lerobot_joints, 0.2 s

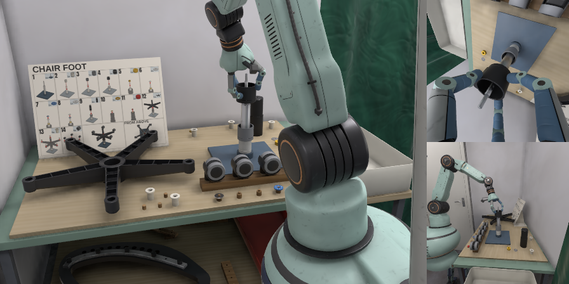R joints 87 14 108 -14 42 -60, -59 -511 249, -31 -29 -90, 92 -32 -22, 54, tips 0 -39 147, 23 13 144, -34 21 147. Torso joints 216. Base. Camera 294 576 581, -21 -89 -40, -97 24 -2
{"j1.pos": 87.4, "j2.pos": 13.6, "j3.pos": 108.4, "j4.pos": -14.0, "j5.pos": 42.2, "j6.pos": -60.4, "grip.pos": 38, "thumb_x.pos": 0.0, "thumb_y.pos": -38.9, "thumb_z.pos": 146.5, "index_x.pos": 23.2, "index_y.pos": 13.2, "index_z.pos": 144.0, "middle_x.pos": -34.0, "middle_y.pos": 21.1, "middle_z.pos": 146.7, "t1.pos": 215.6, "forward.pos": 0.0, "left.pos": 0.0, "turn_left.pos": 0.0}

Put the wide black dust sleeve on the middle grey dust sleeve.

{"j1.pos": 87.4, "j2.pos": 13.6, "j3.pos": 108.4, "j4.pos": -13.9, "j5.pos": 42.1, "j6.pos": -60.4, "grip.pos": 28, "thumb_x.pos": 0.0, "thumb_y.pos": -32.9, "thumb_z.pos": 145.0, "index_x.pos": 26.2, "index_y.pos": 14.9, "index_z.pos": 145.0, "middle_x.pos": -28.4, "middle_y.pos": 12.2, "middle_z.pos": 144.7, "t1.pos": 215.6, "forward.pos": 0.3, "left.pos": 0.2, "turn_left.pos": 0.0}
